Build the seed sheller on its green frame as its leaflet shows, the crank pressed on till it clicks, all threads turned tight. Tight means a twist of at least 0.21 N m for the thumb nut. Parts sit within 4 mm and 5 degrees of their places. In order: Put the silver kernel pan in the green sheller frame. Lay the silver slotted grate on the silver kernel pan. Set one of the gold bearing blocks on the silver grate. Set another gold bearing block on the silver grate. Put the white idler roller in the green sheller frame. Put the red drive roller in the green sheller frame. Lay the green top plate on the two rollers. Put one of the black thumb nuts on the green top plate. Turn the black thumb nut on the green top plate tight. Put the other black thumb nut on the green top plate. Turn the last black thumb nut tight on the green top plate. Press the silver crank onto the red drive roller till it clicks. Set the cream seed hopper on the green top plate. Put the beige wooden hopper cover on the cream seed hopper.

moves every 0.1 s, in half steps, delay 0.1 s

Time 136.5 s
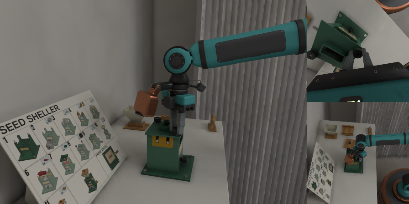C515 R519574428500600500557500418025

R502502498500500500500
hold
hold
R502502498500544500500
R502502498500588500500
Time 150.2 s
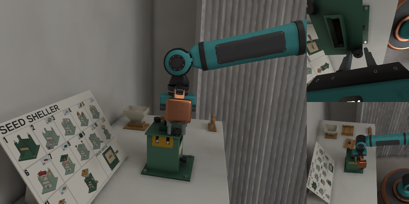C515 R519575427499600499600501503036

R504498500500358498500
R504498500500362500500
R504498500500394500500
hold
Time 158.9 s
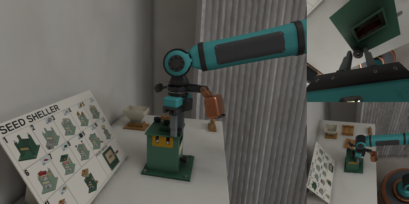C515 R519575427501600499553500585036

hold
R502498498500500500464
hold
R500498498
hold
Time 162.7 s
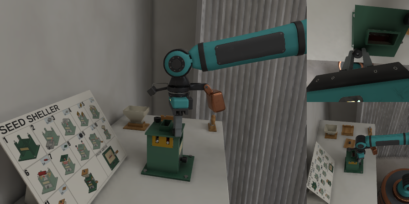C515 R520576428501600500500500600025

hold
hold
R502498498500498500511
hold
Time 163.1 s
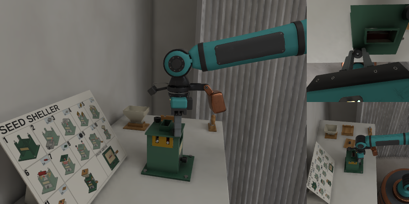C515 R520576428501600500505500600025

hold
hold
R502496500500494500500
R502498500500456500500
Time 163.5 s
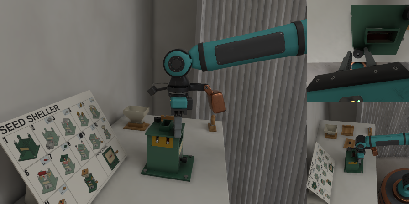C515 R520576428501600500504500600036

R502498502500412500500
R502498502500376500500
R500498502500362500500
R500498502500360500500
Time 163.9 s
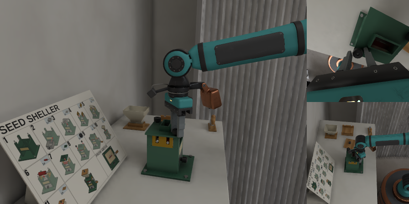C515 R520576428501600500458500591036

R500498502500358500500
R500498502500358502500
R500496502500358502500
R498498500500358502500
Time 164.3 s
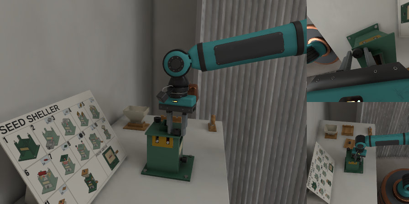C515 R519576428501600500405501532036

R498498500502358502500
R498498498502358502500
R500498498500358500500
R500496498500360500500
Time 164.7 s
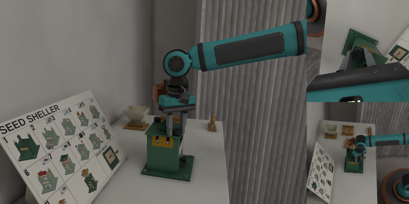C515 R518576429500600501411500454036

R500498498500360500500
R500498498500360502500
R500498496500358502500
R500498496500358500500
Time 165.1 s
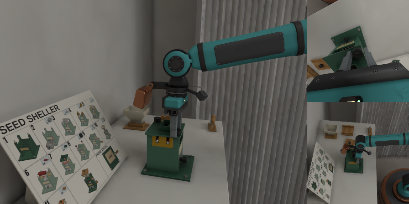C515 R518576428499600501471500404036

R500498496500358500500
R502498496498358500500
R502496496498358500500
R504496496498358500500
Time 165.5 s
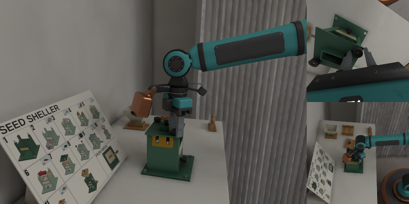C515 R518576428499600500549500413036

R504498496500358500500
R504498498500358500500
R504498498500360500500
R504498498500360498500
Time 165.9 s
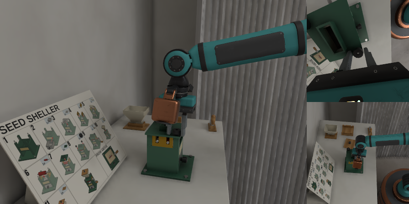C515 R518576427499600499597500476036

R506498499500360498500
R506498501500358498500
R506498501500358500500
R504498500500378500500
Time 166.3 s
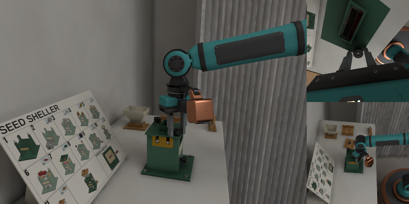C515 R519576427501600499585500553036

R504498500500420500500
hold
hold
hold
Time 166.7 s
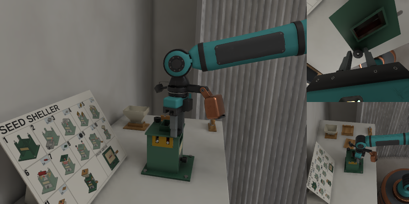C515 R519576427501600499553500585036

hold
R500498498500500500464
hold
hold
R500498498
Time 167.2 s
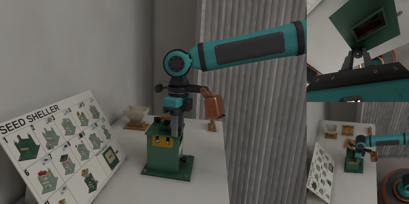C515 R519576428501600499553500585027

R500498498500506500500
R500498498500542500500
R498498498500586500500
R498498496500624500500
R496498498500642500500
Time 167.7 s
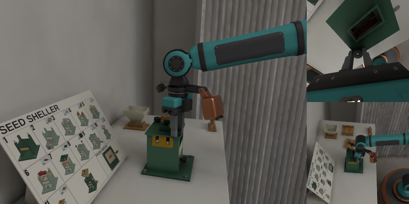C515 R519576428501600499568500574026

R496498498500646500500
R496498498500648502500
R496498500502646502500
R496498500502648502500
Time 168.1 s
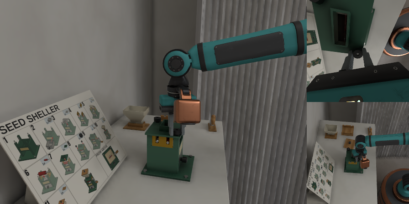C515 R519576427501600499600499503026

R496498502502646502500
R496498502500648502500
R496498504500648502500
R498498504502648502500
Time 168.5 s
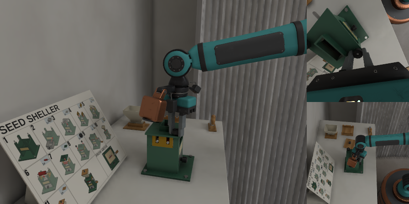C515 R519576428500600499570499428026

R498498504502646502500
R498498504502646502500
R500498504502648500500
R500498504502648500500
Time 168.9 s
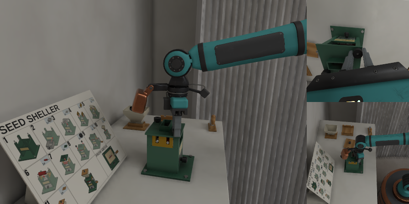C515 R519576428499600500494499400026

R502498504502648500500
R502498504502646500500
R504498504502648500500
R504498502502648500500
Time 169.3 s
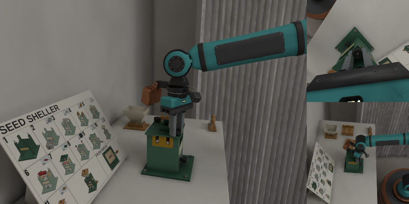C515 R519576428500600500422500437026

R504498502502648500500
R504498500502646500500
R504498498502646498500
R504498496500642500500
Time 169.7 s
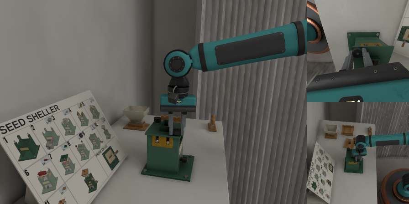C515 R519576429500600501401500515026

R502498496500606500500
R502498498500562500500
hold
R502498498500510500500
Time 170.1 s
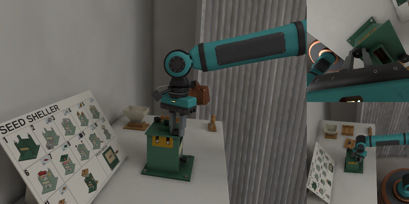C515 R520576428501600501429500570025

hold
hold
hold
R500498498500504500510
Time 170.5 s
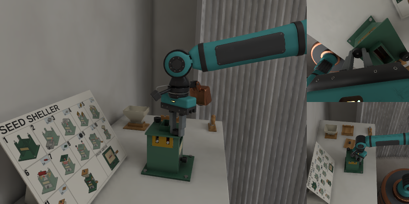C515 R520576428501600501431500572025

hold
hold
hold
R504490500
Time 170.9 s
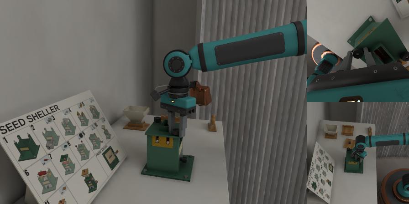C515 R519576428501600501432500573035

R504476500
R504454502
R507430511500498500500
R519422536498496498511
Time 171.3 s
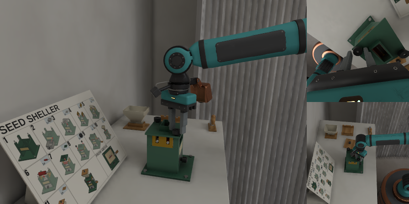C515 R520572428501600501432500573035

R541432576494492495500
R562458612491486493500
R576486638487482493500
R581508644484478495500
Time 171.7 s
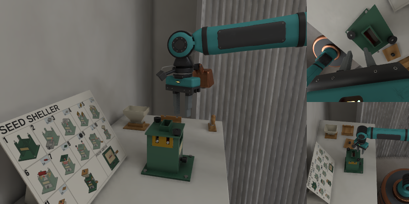C515 R526562441503600498428504570045

R581526648484478495500
R581534646484476497500
R579540646484476499500
R579540646482476500500
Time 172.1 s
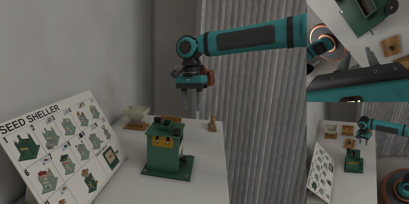C515 R539566465506599489420512559046

R579542646482478502500
R579542646481478506500
R577542644481478508500
R577540644481478510500
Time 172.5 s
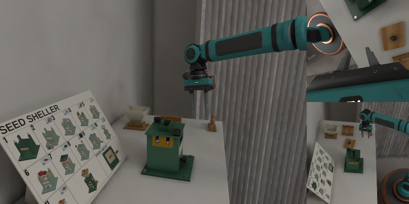C515 R551573488506597478413516547046

R577540644483478512500
R577540646482478516500
R575540646484478519500
R575542646484478521500
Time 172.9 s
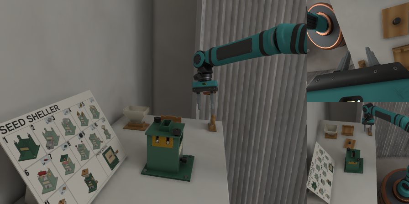C515 R563579512502595468407513534046

R573544645486480523500
R571546641488484523500
R568548633492488517500
R560546612495492512500
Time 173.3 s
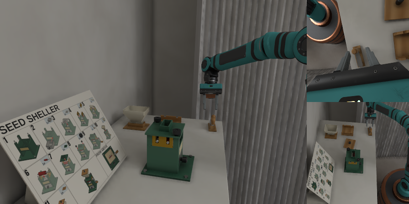C515 R575586535494591460403503523046

R545542581499494506500
R528532549
R514518521
hold
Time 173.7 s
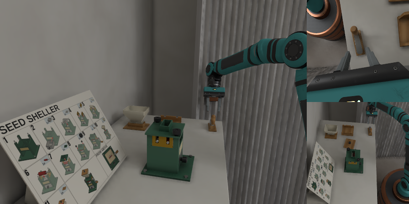C515 R582593549492590458402500520046

hold
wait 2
R502510500
R500524498
R498544498
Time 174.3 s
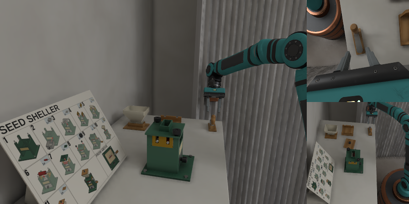C515 R582594549492591460402500519046

R496558496
R497562494
R499556492
R499544490
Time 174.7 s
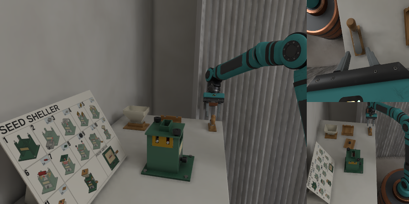C515 R581602549492591460402500520046

R501532494
R501516494
hold
hold
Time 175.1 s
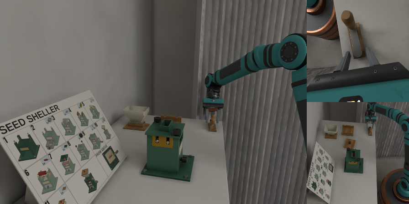C515 R581609548492591459402500520046

R502498498500500500460
R502498498500500500460
R502498498500500500467
hold
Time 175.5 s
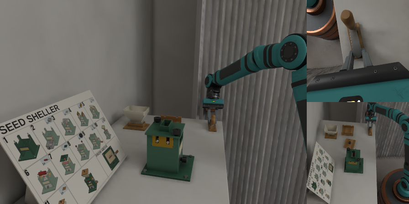C515 R581609548492591459402500520023

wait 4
R502482498
R500466496500500502500
R491444487501494508500
R479434472502486516500
R462438454505470529500
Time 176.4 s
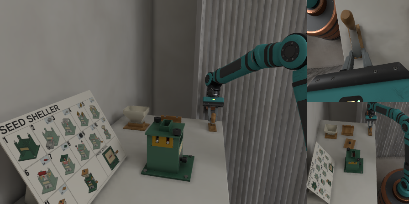C515 R581606548491591459402499519023

R451450441510456543500
R446464437511448553500
R446472437513444557500
R448478437513442557500
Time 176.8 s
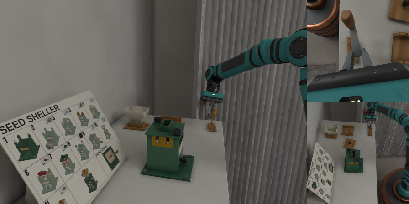C515 R574597540482590460402479498023

R448480437513442559500
R448480435513442559500
R448480435513442559500
R450482435513442559500
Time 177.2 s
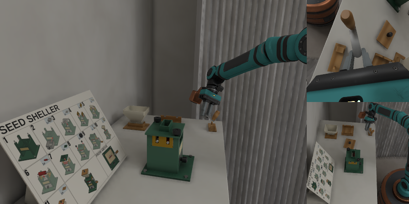C515 R565594530467585458420451465023

R450482435513442559500
R452484435511442559500
R450484433511442557500
R452484433511442557500
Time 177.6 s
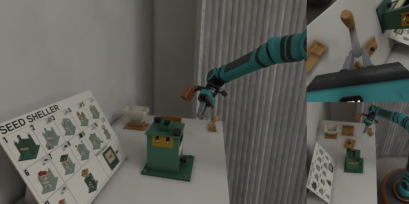C515 R556592519456575451455435439023

R452482431513442557500
R454482433513442559500
R454482431513442559500
R456484432511442559500
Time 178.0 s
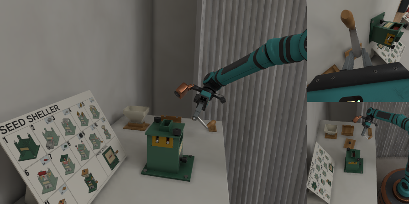C515 R548589508451565441500432426023

R456484432511440557500
R456486432511440557500
R458486434513440557500
R458486434513440557500
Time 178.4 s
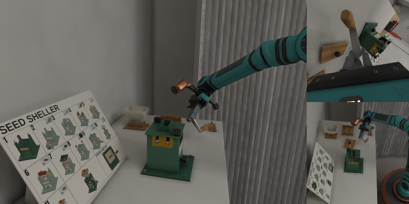C515 R540587497454554429544445429023

R460486432513440557500
R460486432511440557500
R460486430511442557500
R455488423509446553500
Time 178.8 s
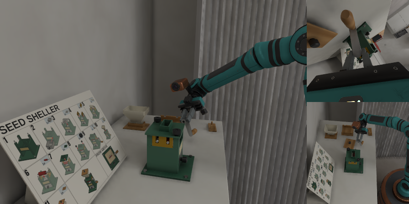C515 R533586487463546419580471447023

R451488417510454545500
R457492424507468531500
R467494441504482516500
R483496464
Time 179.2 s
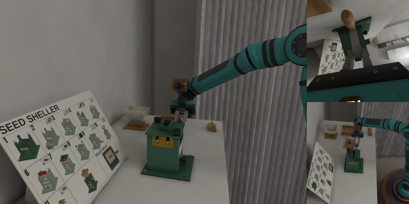C515 R526584474475542413596497471023

R492496483500498502500
hold
hold
R502498498
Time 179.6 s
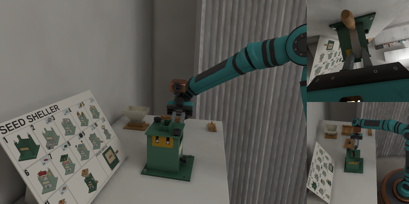C515 R523584470476542412597500474023

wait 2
R501496494
R499496488500500502500
R498496484
R498496482
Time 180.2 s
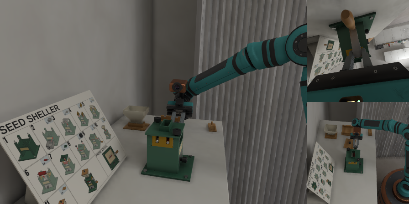C515 R523584469476542412597500474023

R498496484500502502500
R499496484
R499496484
R499496486
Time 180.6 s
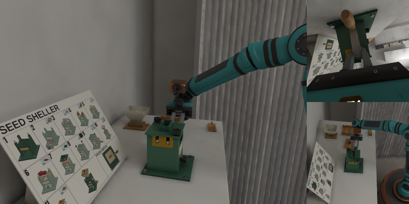C515 R522584467475542412596501473023

R499498490
R501498494
hold
hold
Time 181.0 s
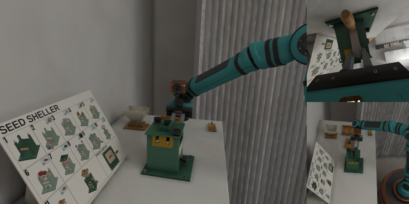C515 R522584465475542413596501473023

R501496492
R499496486
R496496480
R496496478
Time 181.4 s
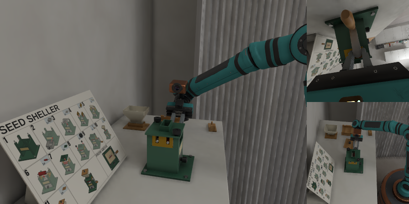C515 R522584464475542413596501473023

R496496478
R498496482
R499496486
hold
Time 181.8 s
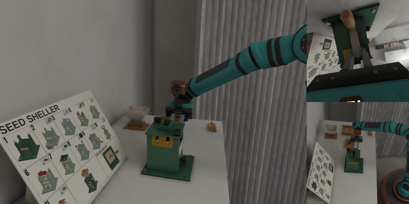C515 R521584462475542413596501473023

R501498494
R502498500
R504498504
R505498509
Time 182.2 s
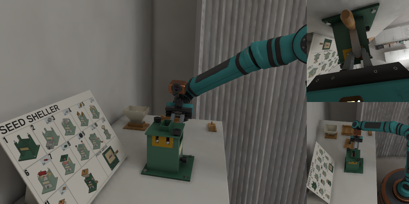C515 R521584462476542413596501474023

R505496509
R503496506
hold
hold
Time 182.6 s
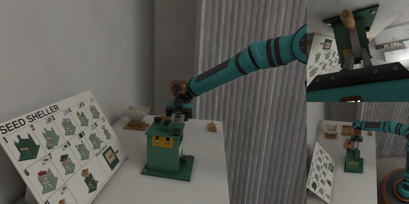C515 R521584463475542413596501473023

R500496496
R501496494
hold
R501498494500500500515
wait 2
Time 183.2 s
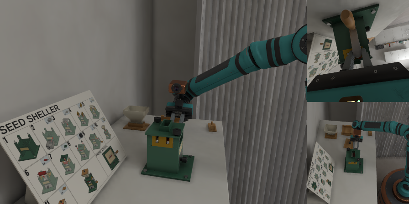C515 R521584462475542413596501474030

hold
R502496500
R507492515
R511484531
R511476555500506500500
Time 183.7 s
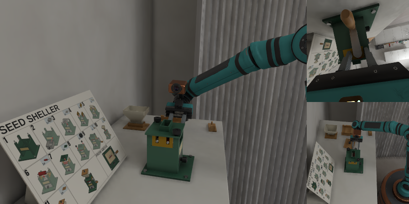C515 R521584463476542413596501474038

R505470573500514498540
R485468591502532496540
R464470605505552494540
R445476613505570492540
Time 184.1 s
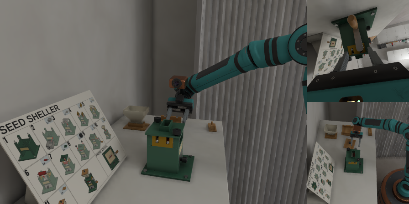C515 R522580473470542414594500467068

R437480615505578490523
R433482614505582490500
R431482614507582491500
R431482616507584493500
